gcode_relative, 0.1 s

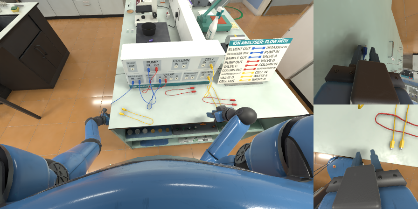R 377 -359 878, 47 14 -87, 29 -96 1, 30. L 541 311 595, 50 -53 -69, 72 69 0, 27. Base. Camera 96 -4 1520, 50 -4 -86, -8 -100 0

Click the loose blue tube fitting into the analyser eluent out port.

T2 G91 G1 X1.1 Y-1.3 Z0.4 A0.1 B-0.1 C0.1 S26.9
